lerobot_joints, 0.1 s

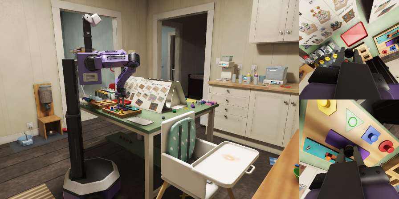R joints 98 22 52 127 -88 -68 -123, 292 -60 75, 0 0 -100, -93 36 0, 29. L joints 154 77 36 126 -39 -111 62, 391 317 316, 0 0 -100, -29 -96 0, 29. Torso joints 834. Base. Camera 3 -1711 504, 31 92 -22, 95 -32 0
{"right_j1.pos": 98.0, "right_j2.pos": 21.9, "right_j3.pos": 51.7, "right_j4.pos": 126.9, "right_j5.pos": -88.1, "right_j6.pos": -68.0, "right_j7.pos": -123.2, "right_grip.pos": 30, "left_j1.pos": 153.9, "left_j2.pos": 77.2, "left_j3.pos": 36.3, "left_j4.pos": 126.2, "left_j5.pos": -39.0, "left_j6.pos": -110.7, "left_j7.pos": 61.8, "left_grip.pos": 31, "t1.pos": 834.3, "forward.pos": 0.0, "left.pos": 0.0, "turn_left.pos": 0.0}

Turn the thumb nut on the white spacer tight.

{"right_j1.pos": 98.4, "right_j2.pos": 22.0, "right_j3.pos": 51.4, "right_j4.pos": 127.2, "right_j5.pos": -88.5, "right_j6.pos": -67.3, "right_j7.pos": -87.7, "right_grip.pos": 22, "left_j1.pos": 154.0, "left_j2.pos": 77.2, "left_j3.pos": 36.3, "left_j4.pos": 126.1, "left_j5.pos": -38.9, "left_j6.pos": -110.8, "left_j7.pos": 61.8, "left_grip.pos": 22, "t1.pos": 833.6, "forward.pos": 0.0, "left.pos": 0.0, "turn_left.pos": 0.0}
